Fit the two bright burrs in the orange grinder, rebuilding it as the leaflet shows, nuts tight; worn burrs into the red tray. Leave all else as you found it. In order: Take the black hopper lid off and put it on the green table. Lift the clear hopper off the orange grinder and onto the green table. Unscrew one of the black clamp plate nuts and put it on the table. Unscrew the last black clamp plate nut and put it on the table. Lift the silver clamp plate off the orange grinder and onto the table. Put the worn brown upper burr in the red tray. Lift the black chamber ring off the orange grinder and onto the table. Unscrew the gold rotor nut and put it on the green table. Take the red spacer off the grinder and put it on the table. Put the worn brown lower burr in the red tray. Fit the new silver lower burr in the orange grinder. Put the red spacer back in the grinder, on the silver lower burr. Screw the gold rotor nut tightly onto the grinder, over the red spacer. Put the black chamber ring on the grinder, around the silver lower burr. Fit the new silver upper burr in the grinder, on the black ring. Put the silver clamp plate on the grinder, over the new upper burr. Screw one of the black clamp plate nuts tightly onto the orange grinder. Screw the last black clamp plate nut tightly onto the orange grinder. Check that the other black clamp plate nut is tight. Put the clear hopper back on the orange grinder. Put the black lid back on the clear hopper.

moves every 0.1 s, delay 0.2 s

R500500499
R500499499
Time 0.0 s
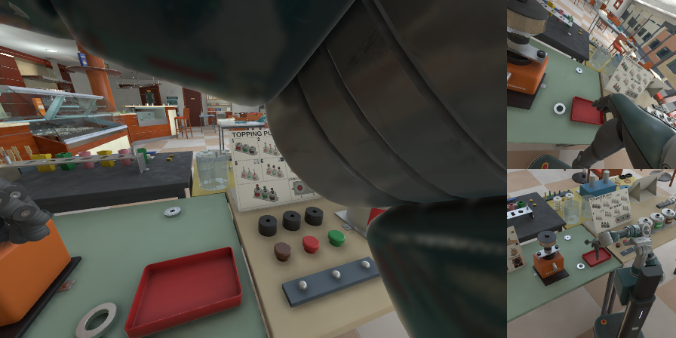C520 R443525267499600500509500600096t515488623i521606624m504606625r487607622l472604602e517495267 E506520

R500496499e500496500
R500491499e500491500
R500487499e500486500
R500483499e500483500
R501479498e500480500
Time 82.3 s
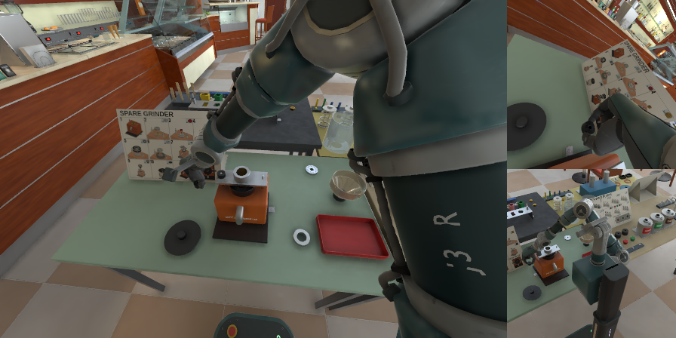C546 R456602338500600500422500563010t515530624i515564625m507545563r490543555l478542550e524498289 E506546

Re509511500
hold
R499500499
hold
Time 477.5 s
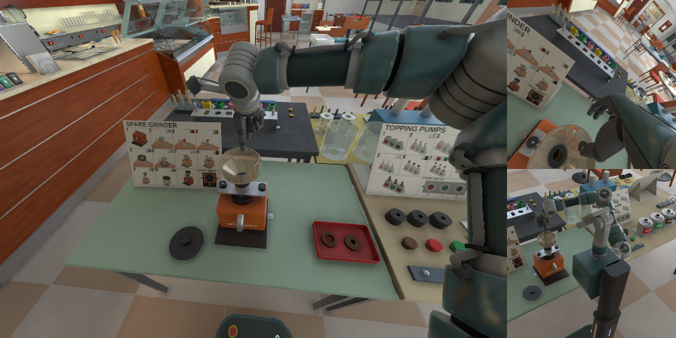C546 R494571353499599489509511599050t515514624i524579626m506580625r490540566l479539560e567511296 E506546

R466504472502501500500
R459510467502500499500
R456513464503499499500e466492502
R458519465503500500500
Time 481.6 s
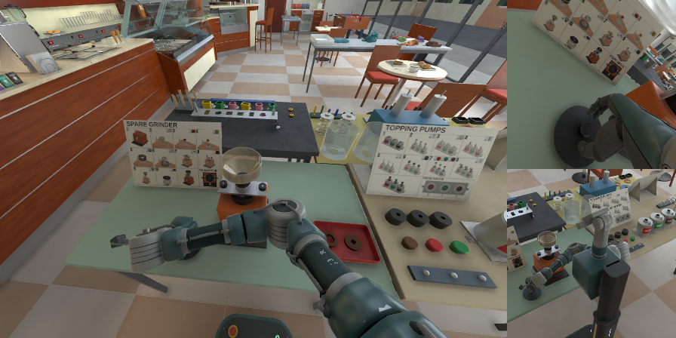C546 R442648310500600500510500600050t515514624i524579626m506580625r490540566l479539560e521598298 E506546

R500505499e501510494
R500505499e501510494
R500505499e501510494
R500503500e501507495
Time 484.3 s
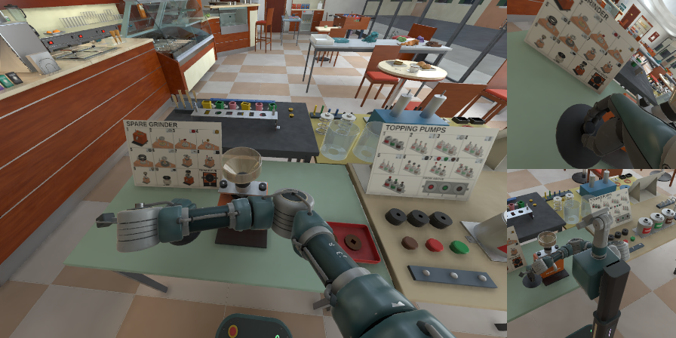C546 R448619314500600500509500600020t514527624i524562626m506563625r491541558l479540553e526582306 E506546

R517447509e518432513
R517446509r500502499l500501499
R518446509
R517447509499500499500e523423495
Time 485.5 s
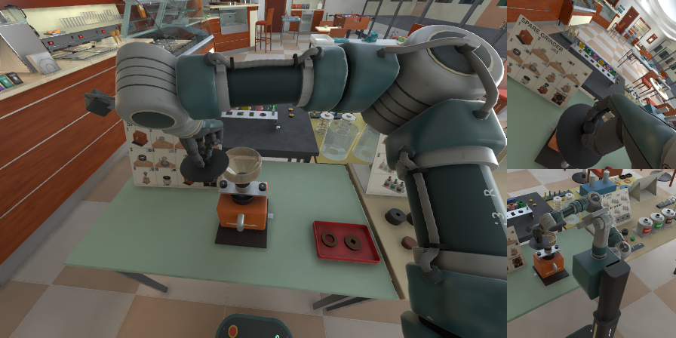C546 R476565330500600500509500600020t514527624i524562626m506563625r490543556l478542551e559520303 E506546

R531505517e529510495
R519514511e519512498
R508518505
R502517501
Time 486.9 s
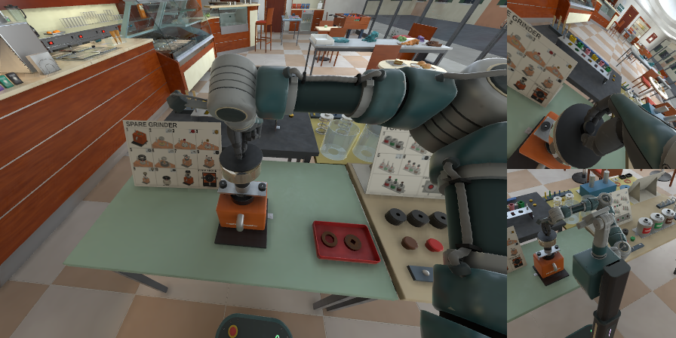C546 R493572339500600500509500600020t516528624i524563626m506563625r490543556l478542551e573526301 E506546

Rt502518495
hold
R499500498
hold
R499502498
R499503499
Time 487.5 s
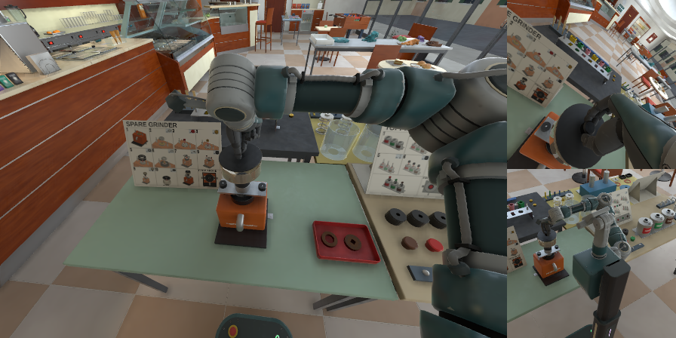C546 R493572339500600500509500600020t515528624i524562626m506563625r490543556l478542551e572526301 E506546

R498504499
R498503499
R498504499
R499504499
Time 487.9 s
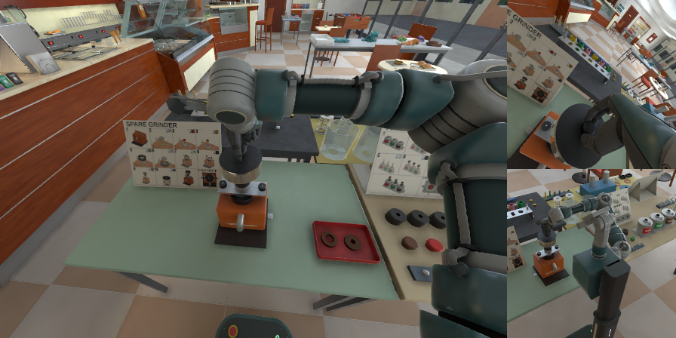C546 R493573339500600500509500600020t515528624i524562626m506563625r490543556l478542551e572527302 E506546

R499504499
R499503499
R499502499
R499502499
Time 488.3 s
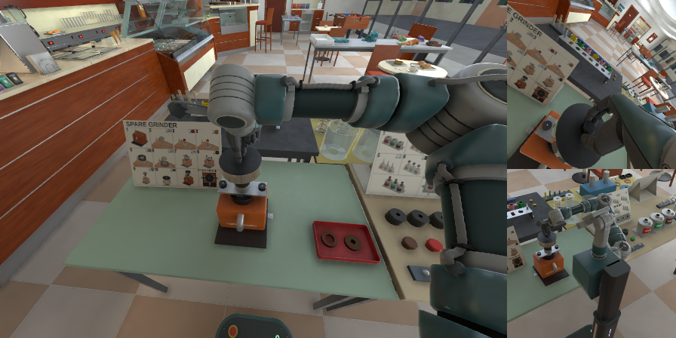C546 R493575339500600500509500600020t515527624i524562626m506563625r490543556l478542551e572527302 E506546

R499500499
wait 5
R499500499500501500500t501510497i499494498m500496499
R499500499500502500500t500501500i500499500m500499500
R499500499500501500500t500499500i500501500m500501500
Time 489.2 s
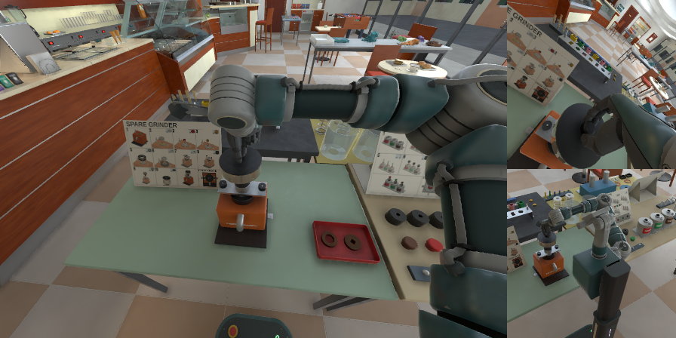C546 R493575339500600500510500600021t515527624i524562626m506563625r490543556l478542551e573528302 E506546

R499499499500499500500t500499500i500502500m500502500
R499492499t500499500i500502500m500502500
R499482499t500498500i500503500m500503500
R500471498t500493500i499510500m500508500r500499502l500499501
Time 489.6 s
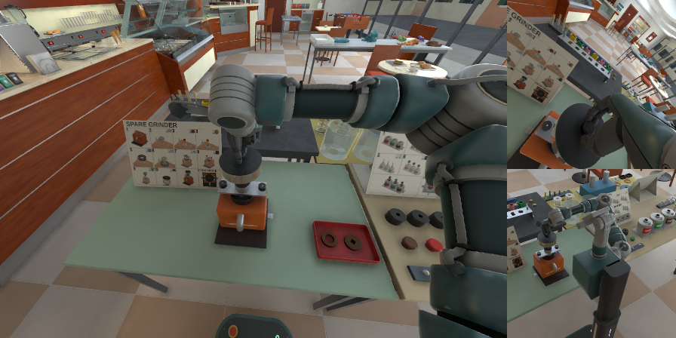C546 R493574339500600499510501600025t515525625i525565626m507565625r490543556l478542551e573527302 E506546

R503467495t500488500i499514499m500513500r500498506l500499503
R512470488t500485500i499517499m500516500r500499505l500499503
R522478482t500490500m500512500r500499503l501498506
R529485477r500498504l501499503e529494482
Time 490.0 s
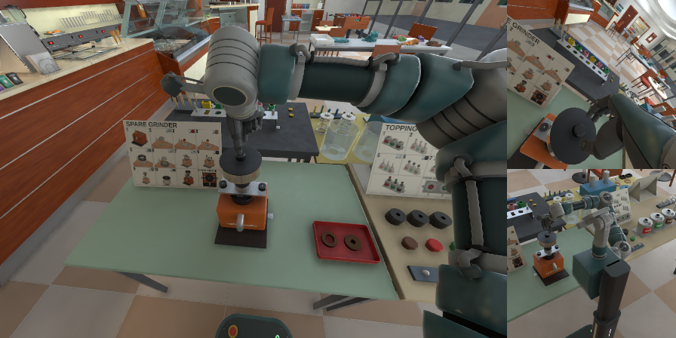C546 R495562337499600500510500600048t515514625i524578626m507577625r490541560l478541554e575522299 E506546

R531490477l500500503e530497481
R524494481500500499500l500500502e525499484
R515497487r500500502
R506498493
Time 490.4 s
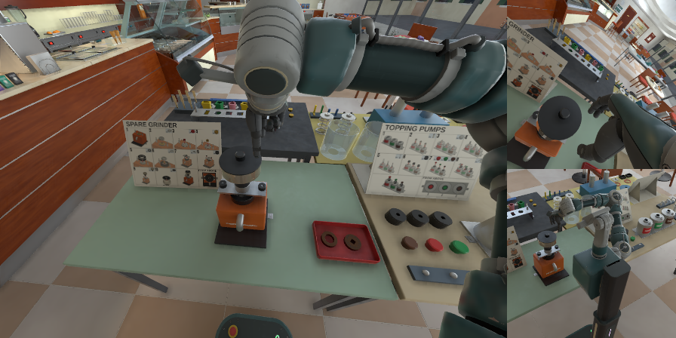C546 R507557329499600500510500600060t515509625i524584625m507584625r490539564l478540558e586521292 E506546

Rr500501501l501500501
Rr500501501
hold
hold
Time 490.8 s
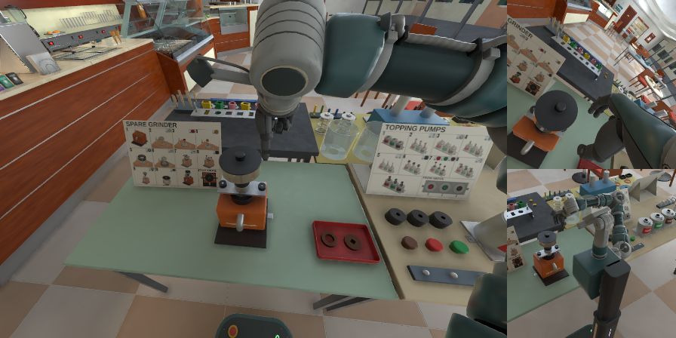C546 R509557327500600500510500600060t515509625i524584625m507584625r490540566l479539559e588520291 E506546

hold
hold
hold
hold
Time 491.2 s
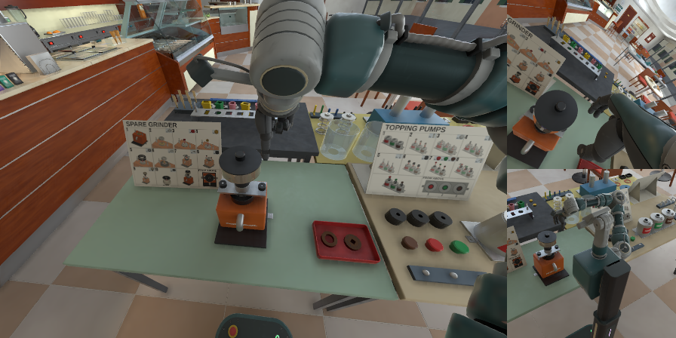C546 R509557327500600500510500600060t515509625i524584625m507584625r490540566l479539559e588520291 E506546

hold
hold
hold
hold
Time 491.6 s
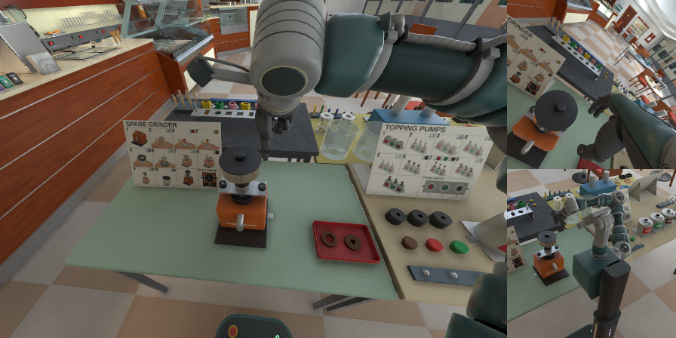C546 R509557327500600500510500600060t515509625i524584625m507584625r490540566l479539559e588520291 E506546

done
